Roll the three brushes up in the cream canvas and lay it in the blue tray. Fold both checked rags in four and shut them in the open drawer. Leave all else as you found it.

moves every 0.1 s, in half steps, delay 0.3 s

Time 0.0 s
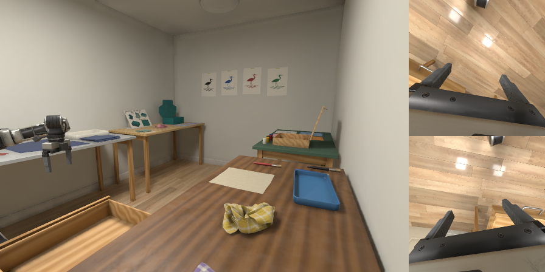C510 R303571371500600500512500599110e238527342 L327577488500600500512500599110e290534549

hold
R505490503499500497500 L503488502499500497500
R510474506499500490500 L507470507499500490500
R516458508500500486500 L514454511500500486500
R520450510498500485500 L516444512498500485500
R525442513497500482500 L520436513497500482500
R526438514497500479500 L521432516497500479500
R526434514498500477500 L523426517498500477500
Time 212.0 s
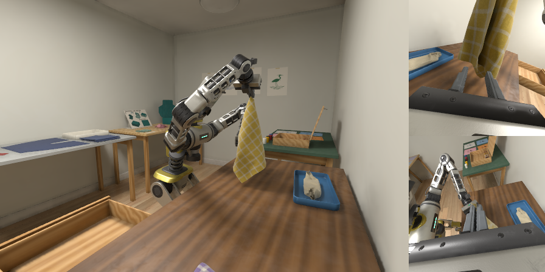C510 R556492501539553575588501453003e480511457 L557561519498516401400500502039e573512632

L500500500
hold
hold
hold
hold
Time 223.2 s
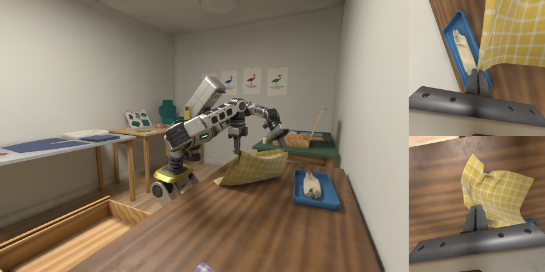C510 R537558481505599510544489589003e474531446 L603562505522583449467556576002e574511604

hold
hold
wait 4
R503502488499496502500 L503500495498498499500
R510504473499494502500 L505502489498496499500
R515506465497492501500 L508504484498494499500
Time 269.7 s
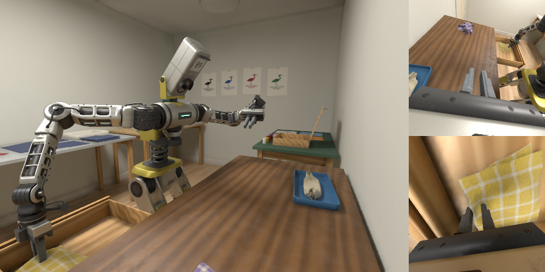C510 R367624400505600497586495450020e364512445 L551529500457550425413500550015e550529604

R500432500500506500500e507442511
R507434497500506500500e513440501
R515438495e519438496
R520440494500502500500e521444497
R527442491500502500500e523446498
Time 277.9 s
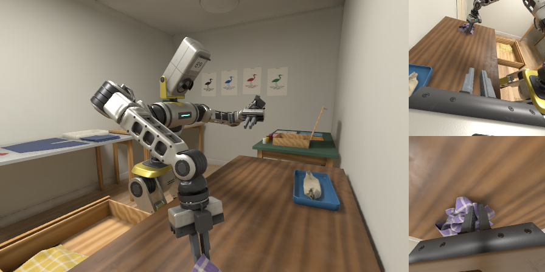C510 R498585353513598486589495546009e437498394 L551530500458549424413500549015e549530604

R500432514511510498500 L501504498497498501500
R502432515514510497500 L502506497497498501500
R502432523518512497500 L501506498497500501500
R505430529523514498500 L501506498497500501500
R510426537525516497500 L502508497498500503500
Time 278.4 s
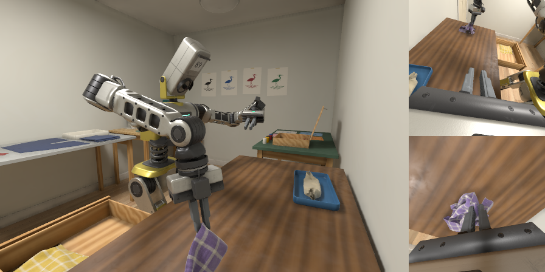C510 R498566356515599496592488537009e431493395 L552531500458547423412500548015e549530604

R514426545527518498500 L502508497498500503500
R517428551526518500500 L501508498497500501500
R519428560527518498500 L501510498497500501500
R520428565527518498500 L502510497
R523428569527518498500 L502510497497500501500
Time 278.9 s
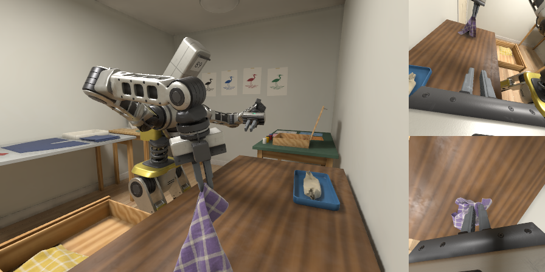C510 R500546366519597516596479519009e430488397 L552533499457545422412500548015e548532605

R526432571527518498500 L502510497497500501500
R525436573527518498500 L501510498497500501500
R525440573528518497500 L499510497496500502500
R525442573528516497500 L499508497
R523448572524514499500 L502508497499500502500
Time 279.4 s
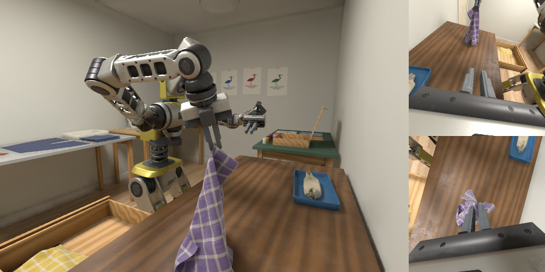C510 R507526385525590536597475495009e430482400 L553536498457543420412500548015e548533605

R523454569522512502500 L502510497496500502500
R523456569522512502500 L501510498
R523458569521510501500 L501508498497500501500
R522460571519508503500 L501508498496500502500
R523462572519508503500 L501508498496500502500
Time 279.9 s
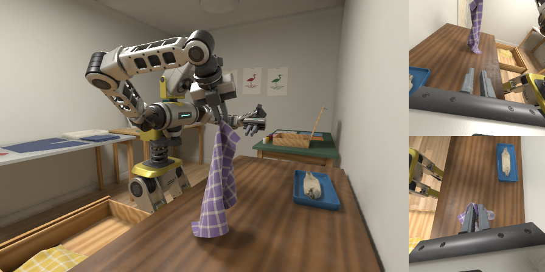C510 R514512404531579552595478476009e430478402 L553539497456539419412500548015e547535605

R524464570519508503500 L501508498
R523466569519510503500 L499508497497498501500
R521470568518510502500 L501508498496498502500
R522472566517508504500 L501506498496500502500
R521476563515506502500 L501506498
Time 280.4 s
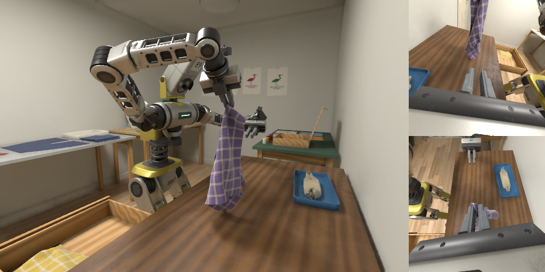C510 R520501424534569563592487464008e431474405 L553541497456537418412500548015e547537605

R521480561515506502500 L501508498497500501500
R517482558515506502500 L501506498497500501500
R518484554513506501500 L501504498497500501500
R517486551512506500500 L501506498499500502500
R514488545512506500500 L498506499499500502500
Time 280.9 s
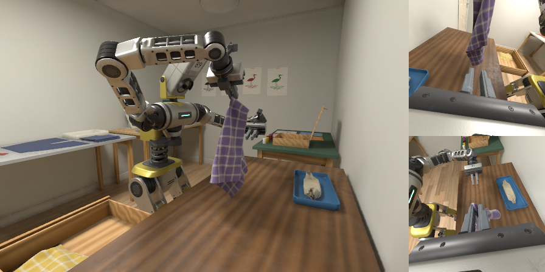C510 R526494442538560571590495456008e434470407 L553543496455533417412500547015e546539605

R507494526 L498502499
hold
hold
hold
hold
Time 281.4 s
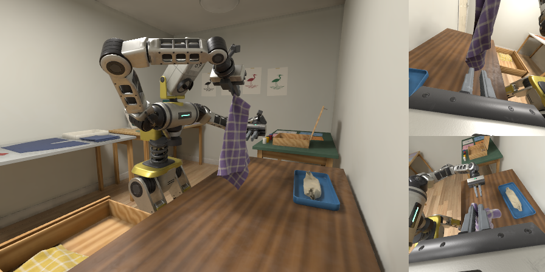C510 R530491453540554574588500452008e436468409 L553544496455532417412500547015e546540605

hold
hold
hold
hold
hold
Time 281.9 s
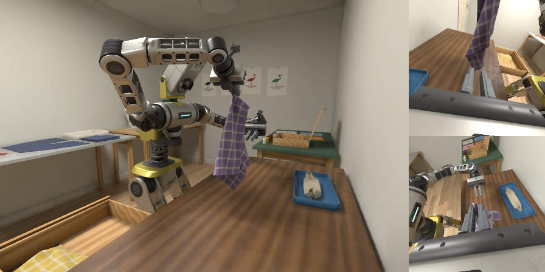C510 R530491453540554574588500452008e436468409 L553544496455532417412500547015e546540605

hold
hold
hold
hold
hold
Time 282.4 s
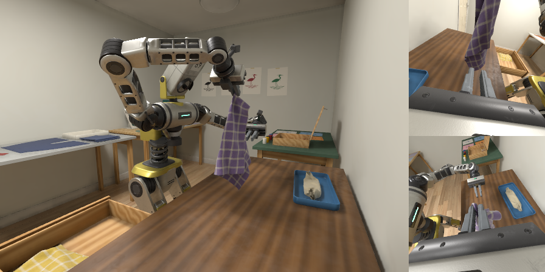C510 R530491453540554574588500452008e436468409 L553544496455532417412500547015e546540605

hold
hold
hold
hold
hold
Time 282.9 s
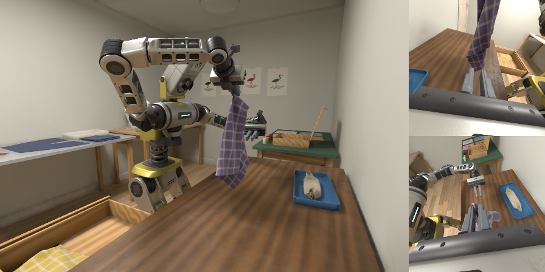C510 R530491453540554574588500452008e436468409 L553544496455532417412500547015e546540605

hold
hold
hold
hold
hold
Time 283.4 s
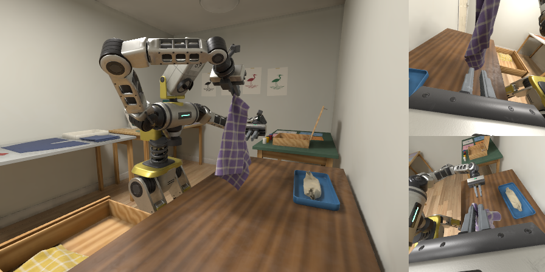C510 R530491453540554574588500452008e436468409 L553544496455532417412500547015e546540605

hold
hold
hold
hold
hold
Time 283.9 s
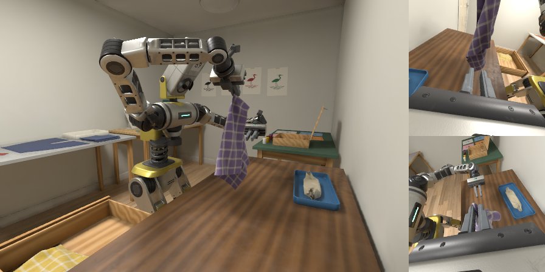C510 R530491453540554574588500452008e436468409 L553544496455532417412500547015e546540605

hold
hold
hold
hold
hold
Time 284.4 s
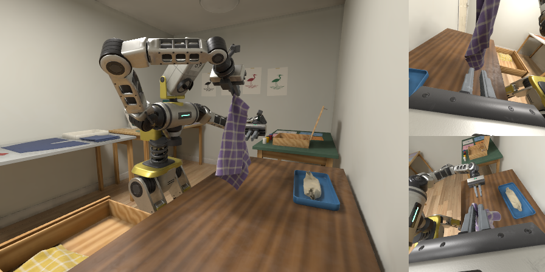C510 R530491453540554574588500452008e436468409 L553544496455532417412500547015e546540605

hold
hold
hold
hold
hold
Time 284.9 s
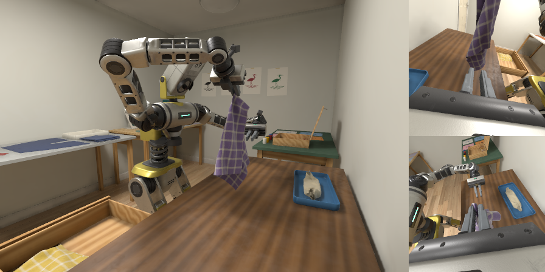C510 R530491453540554574588500452008e436468409 L553544496455532417412500547015e546540605

hold
hold
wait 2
L500478493497500501525
L497456486496500502500
L496440481496500502500
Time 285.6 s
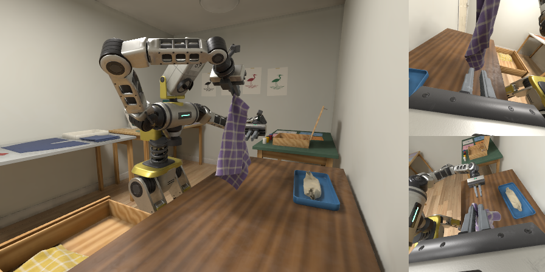C510 R530491453540554574588500452008e436468409 L553544496455532417412500547015e546540605

L495430478496500502500
L496426476493500503500
L497424475493500503500
L496424476493500503500
L495428478493500503500e521474475
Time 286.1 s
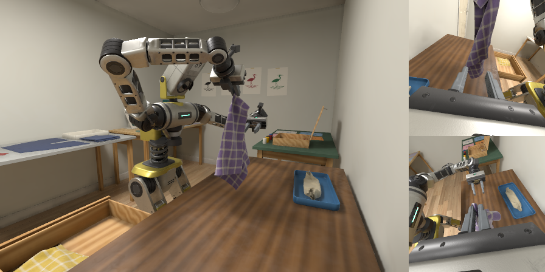C510 R530491453540554574588500452008e436468409 L552531492455529416412500547040e549538601

L497436479495500504500e519476474
R502498501 L498448485496500502500
L498472492
R500500500 L499492497
hold
